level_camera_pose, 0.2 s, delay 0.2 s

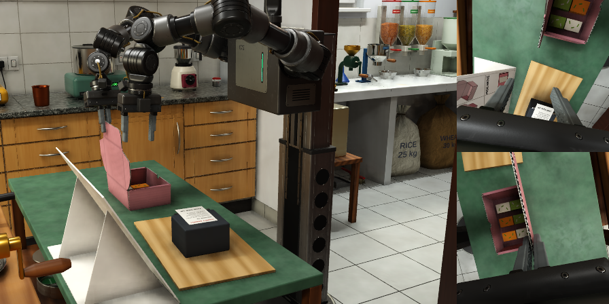R -389 391 1746, 12 95 -29, -88 -3 -48, 5. L -249 362 1513, -6 100 -4, 88 7 48, 65. Base. Camera 618, 0 26 97, 100 0 0
R403598687512595471412497452005 L438590628494600496588507548065 B500500500

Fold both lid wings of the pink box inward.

R402598686502594466413485453000 L438591628
